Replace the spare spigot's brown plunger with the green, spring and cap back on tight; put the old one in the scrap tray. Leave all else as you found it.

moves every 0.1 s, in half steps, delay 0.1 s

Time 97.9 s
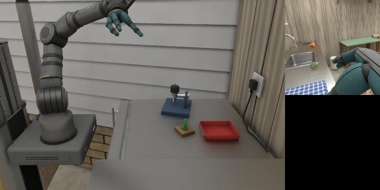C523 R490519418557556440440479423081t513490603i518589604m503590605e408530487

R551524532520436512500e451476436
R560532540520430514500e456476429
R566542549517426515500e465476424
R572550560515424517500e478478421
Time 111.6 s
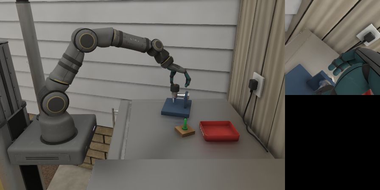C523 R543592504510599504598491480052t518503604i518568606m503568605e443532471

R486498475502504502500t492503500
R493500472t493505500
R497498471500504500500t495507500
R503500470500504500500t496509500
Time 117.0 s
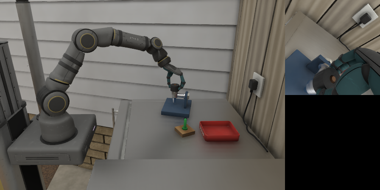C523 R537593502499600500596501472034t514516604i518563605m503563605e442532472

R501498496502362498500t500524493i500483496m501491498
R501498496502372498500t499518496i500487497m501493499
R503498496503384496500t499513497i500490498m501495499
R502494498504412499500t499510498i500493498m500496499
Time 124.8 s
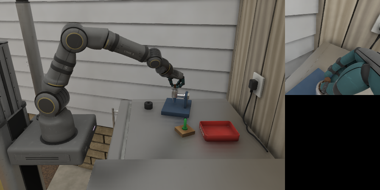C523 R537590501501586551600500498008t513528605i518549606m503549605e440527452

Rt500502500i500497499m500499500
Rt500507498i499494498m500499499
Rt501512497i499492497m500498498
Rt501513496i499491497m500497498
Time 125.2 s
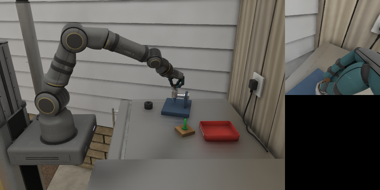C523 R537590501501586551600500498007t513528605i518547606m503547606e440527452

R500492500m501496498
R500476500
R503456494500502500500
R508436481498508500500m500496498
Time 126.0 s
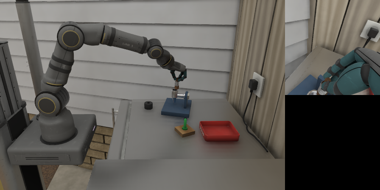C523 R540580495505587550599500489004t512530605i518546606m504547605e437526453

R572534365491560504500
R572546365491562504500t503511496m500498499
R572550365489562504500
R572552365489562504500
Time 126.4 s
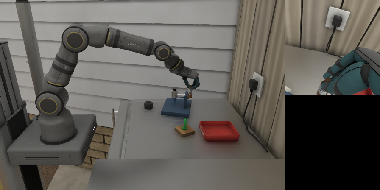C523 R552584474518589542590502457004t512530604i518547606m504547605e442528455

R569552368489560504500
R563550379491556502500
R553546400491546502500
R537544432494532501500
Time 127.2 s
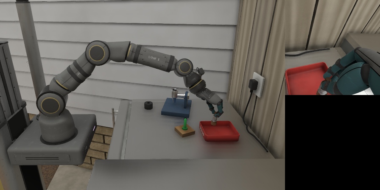C523 R569598444530592523561500420004t512530604i518547606m503547605e459542458

hold
hold
R500510500499502496500
R498520500499502492500
R498532500500500488500
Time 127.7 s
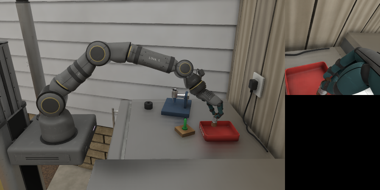C523 R569599443531592523560500420004t512530604i518547606m503547605e460542459

R498538500501500486500t504511497i499491496
R498538500502500488500
R498532500501500492500
R498520500
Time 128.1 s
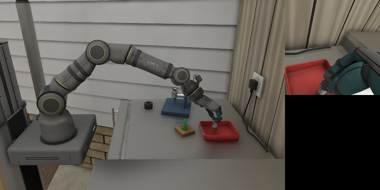C523 R569605443537590523560496420004t513530604i518547606m503547604e459542461

hold
hold
hold
hold
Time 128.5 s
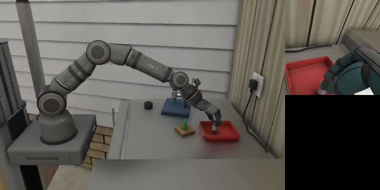C523 R569608443539589523560495420004t513530605i518547606m503546604e459543462

R500500500500502500500t501506498i499495498m500499500
R500500500500504500500t499500500i500499500m500499500
R500500500500506500500t500499500i500501500m500501500
R500500498500508500500t500498500i500501500m500502500
R500500498500508500500t501498500i500502500m500503500
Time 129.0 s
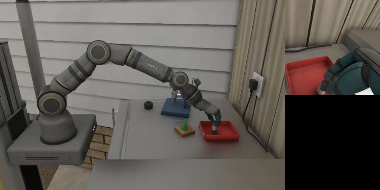C523 R569608444539589523558495419006t513529605i518548606m503547605e459543462

R500500498500508500500t501498500i500503500m500504500
R500498500500508500500t500493499i500509499m500509500
R500496498500508500500
R500482500t499495500
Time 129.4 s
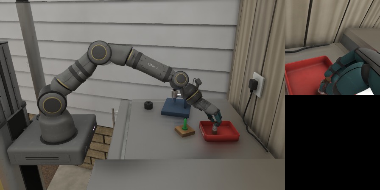C523 R569608443540589521554495416014t514526605i518552606m503552605e460544464

R496464501i500502500
R471450501e467462492
R441448501504500499500
R402460504507500497500
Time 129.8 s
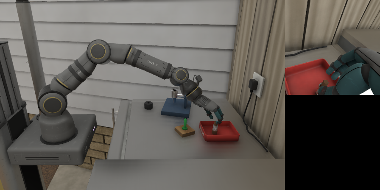C523 R568605444541589520553495415024t513521605i518558605m503557605e458542464

R373476507509502496500
R360490507509502498500
R367498506509502498500
R400512504508500499500
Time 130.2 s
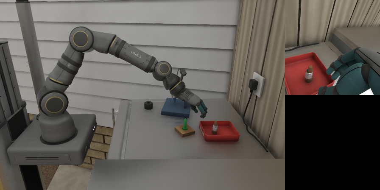C523 R550598445543587523552497415024t513520605i518558605m503557605e442529465

R436522504
hold
R488512500
hold
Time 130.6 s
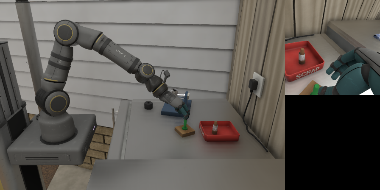C523 R537600445544586526552499415024t513520605i518558605m503557605e432525464

hold
hold
R509516506
R516530511
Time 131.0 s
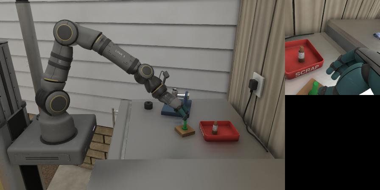C523 R536601445543586526552500414024t513520605i518558605m503557605e432525464

R522542514
R522544512
R515532507
hold
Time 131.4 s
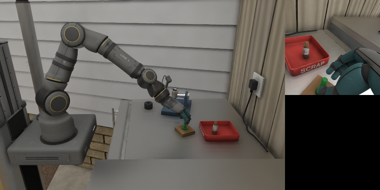C523 R539607448543586526552500414024t513520605i518558605m503557605e437527467

hold
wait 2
Rt500506500i500495500m500496501
hold
Rt500506500i500495500m500495500
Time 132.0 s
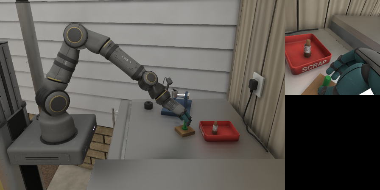C523 R540608448543586526552500414022t513522605i518557605m503556605e438529469

Rt500505500i500495500m500494500
Rt500505500i500495500m500494500
Rt500505500i500495500m500495500
Rt500505500i500494500m500494500
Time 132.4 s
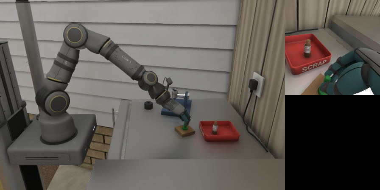C523 R540608448543586526552500414009t513529605i518550605m503549606e438529469

Rt500500499i500499500m500494500
Rt500505498i499497498m500499499
Rt501510497i499495498m500499498
Rt501512497i499494498
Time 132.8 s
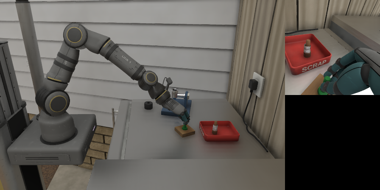C523 R540608448543586526552500414006t513529605i518548606m503545606e438529469

Rt501510497
R500490498m501497498
R500472498i500493497
R501452514500494500500
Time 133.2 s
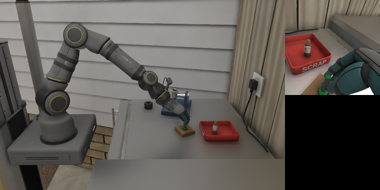C523 R540608448543586526552500414004t513531605i518549606m503547605e438528469

R500436543498484502500
R498428577495470503500i499493498
R497424607493458507500t501510497
R497426626493450507500
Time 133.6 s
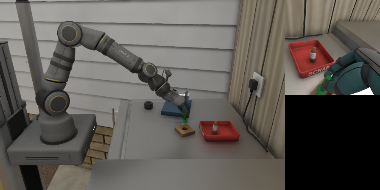C523 R540599453541587528558499418004t513531605i518548605m504547605e433525465

R497426636493446507500t501511497m500496499
R497428640493444507500t501512496i499491497
R495430639493444507500
R495442635492444509500m500496498
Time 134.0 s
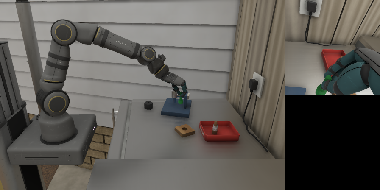C523 R539587475529590534579498438004t512531605i518549606m504547606e429523461

R496458630493448507500
R497484605495456505500
R499506571497470504500
R499518536
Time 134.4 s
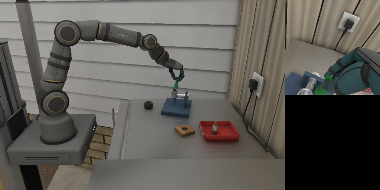C523 R537580497515592536593499464004t512531605i517549606m503546605e432524463

hold
hold
hold
hold
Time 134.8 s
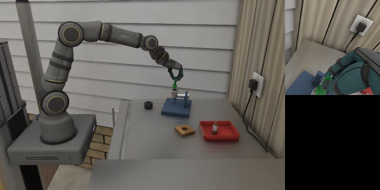C523 R537582501511593536595500470004t512531605i517549606m503546605e433525464

R498510498499500492500
R496520497499500486500
R496532497499500486500
R496538497
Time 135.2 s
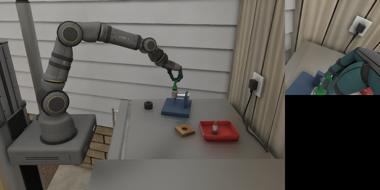C523 R537584501516592536595495470004t512531605i517549606m503546605e432525464

R500540498
R500538498
R500526498
hold
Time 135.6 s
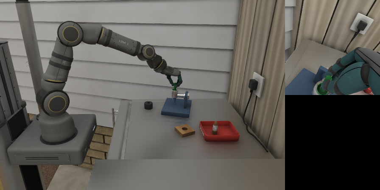C523 R537590501518592535595493470004t512531605i517549606m503546605e432525465

hold
hold
R500500500500502500500t501506498i500495498m500498499
R500500500500504500500t500501500i500500501m500499500
R500500500500506500500t500499500i500501500m500501500
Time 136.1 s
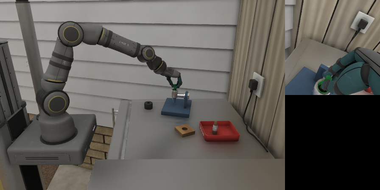C523 R537591501518592535595493470004t512531605i517549606m503546605e433525466

R500500498500506500500t500498500i500501500m500502500
R500500498500506500500t500498500i500502499m500503500
R500496498500506500500t500497500i500503500m500504500
R500482498t500493500i500508500m500509500
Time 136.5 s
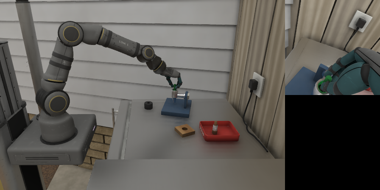C523 R537591501519592535594493467008t512529605i517550606m503548605e432525467

R503464496500504500500t500489500i500511500m500512500
R510448477502506500500i500508499
R521444453504512499500
R536462415506520499500
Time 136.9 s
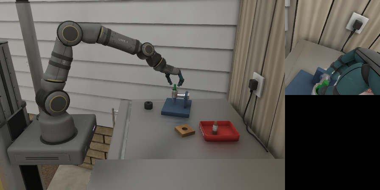C523 R537587501520592534593493464028t512519605i517561606m503560605e431525466

R548488385509526498500
R558516364511530498500
R559536356511532496500
R559546356511534496500
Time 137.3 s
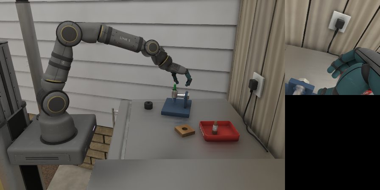C523 R543583488524590535589494455032t512517605i517562605m503561605e433525463

R559548356511534496500
R559548358511534498500
R559548358511532498500
R555546368511530498500
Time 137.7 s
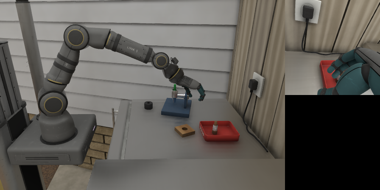C523 R553590465532588536579496439032t512517605i517562605m503561605e442529461

R548542381511528496500
R536540413507520497500
R522536445505512497500
R511526476502506498500
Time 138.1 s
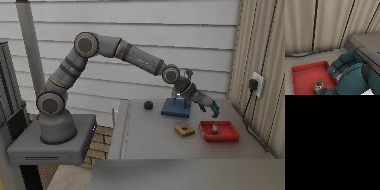C523 R563598442540585535566500425032t512517605i517562605m503561605e452535456

hold
hold
hold
hold
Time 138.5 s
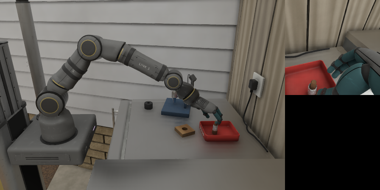C523 R564601439541584535564500423032t512517605i517562605m503561605e454536455

hold
hold
R498500500
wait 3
R505510505
R512524510
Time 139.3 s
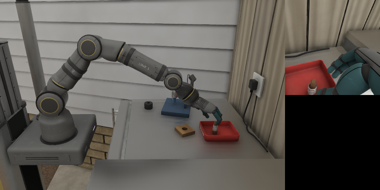C523 R564601439541584535564500423032t512517605i517562605m503561605e454536455

R519538516
R521544516
R521544516
R518538513
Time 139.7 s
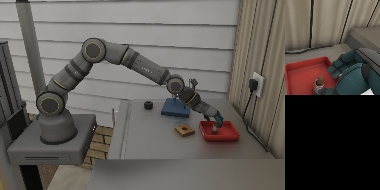C523 R567607442541584535564500424032t512517605i517562605m503561605e457539456

R512526510
hold
hold
hold
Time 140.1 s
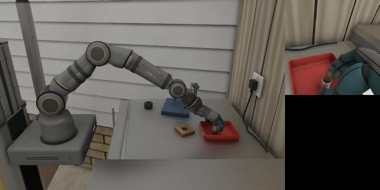C523 R569611443541584535564500423032t512517605i517562605m503561605e460543458

hold
Rt501508500i500496500m500494500
hold
Rt500508499i500496500m500494499
Rt500506499i500496500m500494499
Rt500505500i500496500m500495500
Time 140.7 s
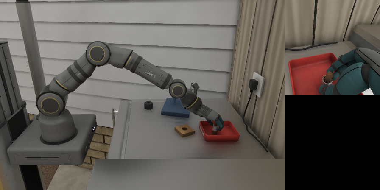C523 R569611443541584535564500423020t513524605i517558605m503556605e460543458

Ri500495500m500496500
R500500498t500498500i500495500m500501500
Rt500503499i500499500m500499500
Rt501509497i500497499m500498499
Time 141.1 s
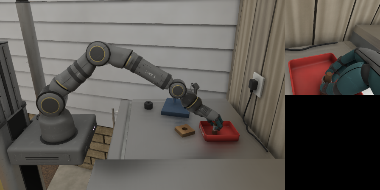C523 R569611443541584535564500423014t513527605i517554606m503552605e460543458

Rt501511497i500496498m500497499
R500490500t501508498i500496499
R500470500i500495499m500497499
R500444502t500507498
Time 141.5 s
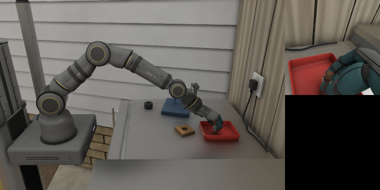C523 R569611443541584535564500423012t513528604i518554605m503552605e460543458

R495422505500498500500i500494498
R485414528498490502500t500508498
R466416563498478502500
R447426598495466503500
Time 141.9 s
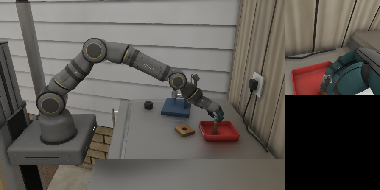C523 R569603444541584535565500424012t513528604i518554605m503551605e457539458

R432436624495456503500t501509497
R426444635495452503500t502510497i499494498m501496499
R425448641495450503500i499493498
R425450643495450505500
